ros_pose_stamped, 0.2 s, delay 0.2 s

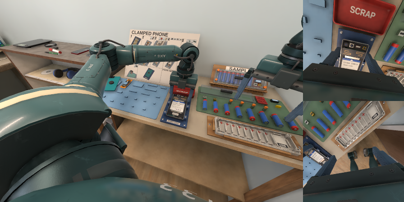R 479 38 175, 0 0 -100, 0 -100 0, 110. L 489 304 42, 0 -1 -100, 47 -88 1, 76. Base. Head 48 40. Camera 86 63 394, 51 57 -64, 74 -67 0
right_pose: {position: {x: 0.4791, y: 0.0383, z: 0.1753}, orientation: {x: -1.000, y: 0.000, z: 0.000, w: 0.000}}
right_gripper: {position: 0.1100}
left_pose: {position: {x: 0.4890, y: 0.3039, z: 0.0423}, orientation: {x: 0.970, y: 0.243, z: 0.000, w: 0.003}}
left_gripper: {position: 0.0760}
base: {forward: 0.0000, left: 0.0000, turn_left: 0.000}
head: {pan: 0.839, tilt: 0.699}

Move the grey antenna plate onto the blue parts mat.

left_pose: {position: {x: 0.4891, y: 0.3038, z: 0.0421}, orientation: {x: 0.970, y: 0.242, z: -0.002, w: 0.000}}
left_gripper: {position: 0.0288}
base: {forward: 0.0001, left: -0.0002, turn_left: 0.000}
